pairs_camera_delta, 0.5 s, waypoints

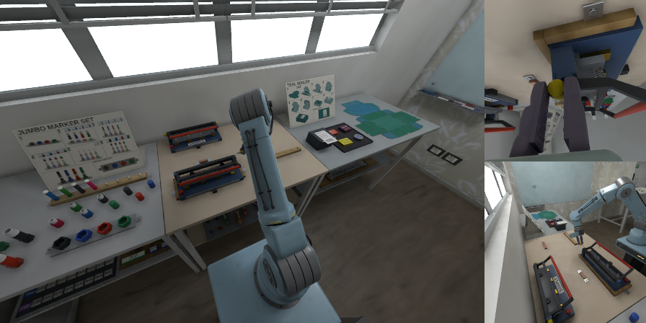R 7 -51 844, -46 74 49, 39 66 -64, 16. Head -23 46. Camera 669, 0 -70 -72

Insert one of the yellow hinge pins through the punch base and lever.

position x=+2 y=+16 z=+15 rotation rx=-0.6 ry=-1.3 rz=+0.7 grip=-7 | head pan=+0.1 tilt=+0.0
